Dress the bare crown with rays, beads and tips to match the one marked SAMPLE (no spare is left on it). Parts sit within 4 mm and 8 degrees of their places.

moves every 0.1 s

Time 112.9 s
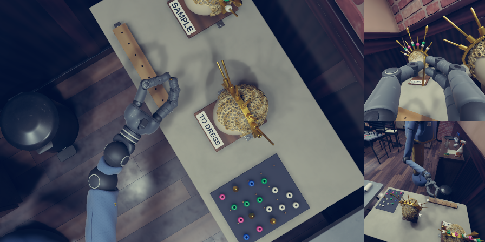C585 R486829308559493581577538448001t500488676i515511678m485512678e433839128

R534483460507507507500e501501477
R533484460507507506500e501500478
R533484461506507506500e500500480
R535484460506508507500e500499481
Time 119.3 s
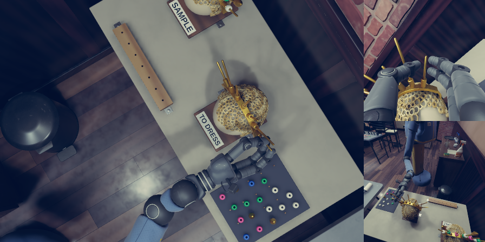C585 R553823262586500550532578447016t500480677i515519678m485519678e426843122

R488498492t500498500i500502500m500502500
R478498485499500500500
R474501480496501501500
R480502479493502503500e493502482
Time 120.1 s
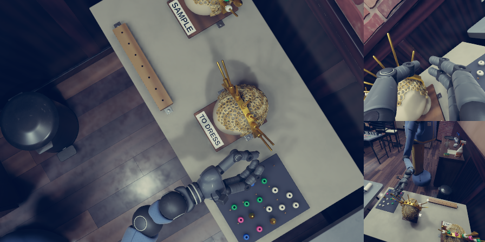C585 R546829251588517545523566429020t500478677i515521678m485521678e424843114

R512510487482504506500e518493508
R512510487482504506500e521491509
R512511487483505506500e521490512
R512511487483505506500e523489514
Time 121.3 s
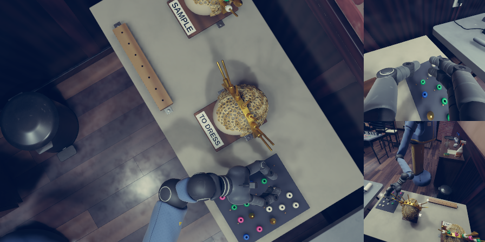C585 R562847235583556502500504400020t500478677i515521678m485521678e458823126

R513511488482505507500
R512512488483505507500
R510518489486504506500
R507524491489503505500
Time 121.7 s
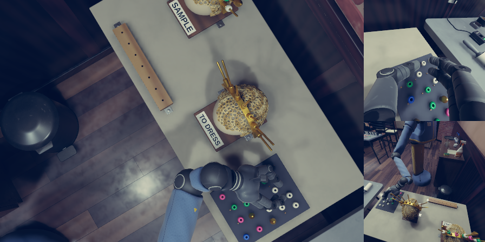C585 R568855229577561481494477403020t500478677i515521678m485521678e471810133

R503523495493502503500
R500518498
R498509499
hold
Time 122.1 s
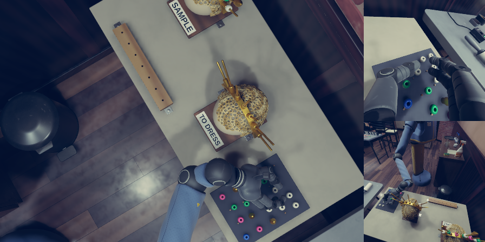C585 R569864228575562475493470405020t500478677i515521678m485521678e468813138

hold
hold
hold
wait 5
R499496500
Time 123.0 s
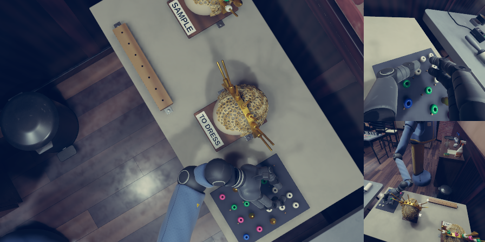C585 R569864228575562476493471405020t500478677i515521678m485521678e468813137

hold
R499497499
hold
R499499499e495504501
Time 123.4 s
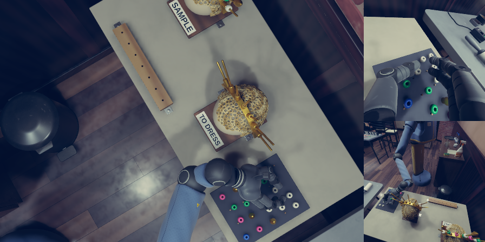C585 R569864228575562476493471405020t500478677i515521678m485521678e468813137

R499505501
R500511502
R499513503
R500510501
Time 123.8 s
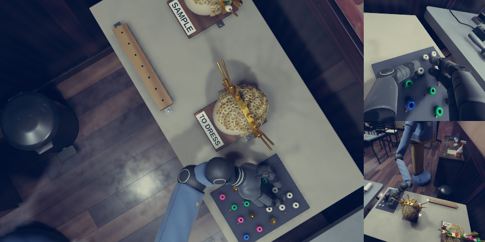C585 R569868229575562475493471405020t500478677i515521678m485521678e465815139

R499509500
R499507499
R498503499
R498500499
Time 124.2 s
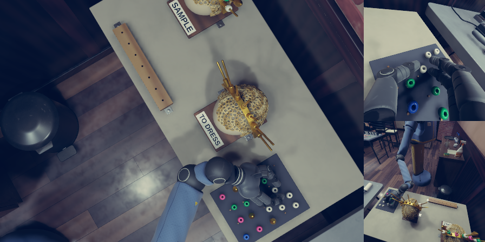C585 R569872229575562476493471405020t500478677i515521678m485521678e462818141

hold
hold
Rt500499500
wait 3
Rt500504500i500494500m500494500
hold
Rt500505500
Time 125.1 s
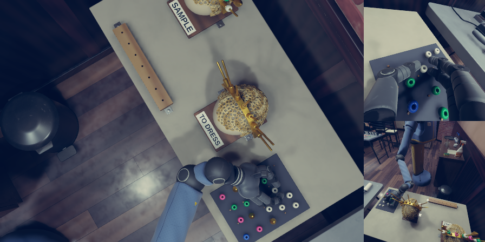C585 R569872230575562476493471405014t500481677i515517678m485517679e462818140

Rt500502499i500498499m500498499
Rt500506497i500497498m500495497
Rt500509496i500494497m500492496
R500490499
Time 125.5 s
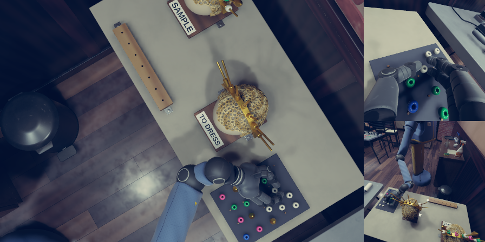C585 R569872230575562476493471405009t500483676i515513677m485517678e462818140

R500477500500499500500t500508497m500491497
R505466499500496498500t500508497i500497499m500490497
R514463498500491496500e503500479
R522468497500486494500t500508497m500489496e491512472
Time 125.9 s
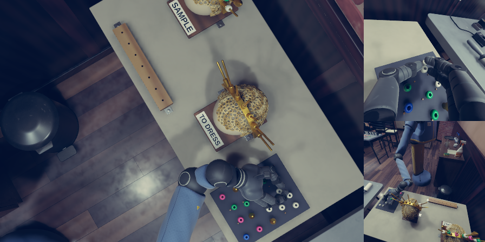C585 R572861230578560481499470404006t500484675i515509675m485517678e466815135

R526478496501483493500m500488496e480522471
R525484496502482492500
R522484495504482493500
R515481494507482494500
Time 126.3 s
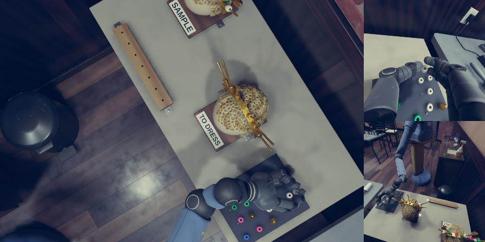C585 R583853229585553501519471406006t500484675i515508675m485517678e459823122

R506478493510482496500e464527469
R496477491514484498500e460527473
R488476490516487500500
R482476492517488502500
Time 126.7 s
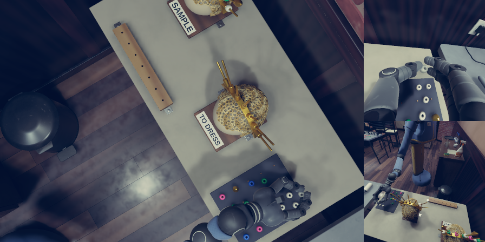C585 R583844227583548527538486408006t500484675i515508675m485517678e444833112

R479475494518489503500e458524499
R476475498517489504500e465519505
R473474502516489506500e471515512
R469473508515488508500e477511519
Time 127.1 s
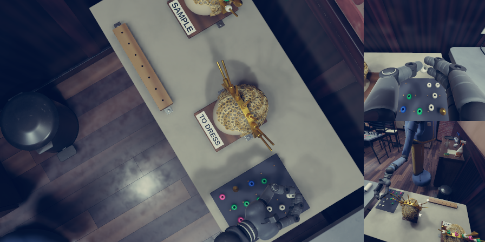C585 R573833227575544550551509415006t500484675i515508675m485517678e428841113

R464472514514488509500e485507523
R461472519513488511500e493504526
R460472522513488512500e500501527
R462472522512488512500e506497525
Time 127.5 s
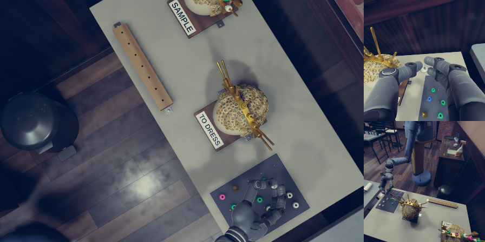C585 R558822235560542569561532427006t500484675i515508675m485517678e423844122

R465475521510489511500
R471478518508491509500
R478484513506493507500
R486489508504495504500
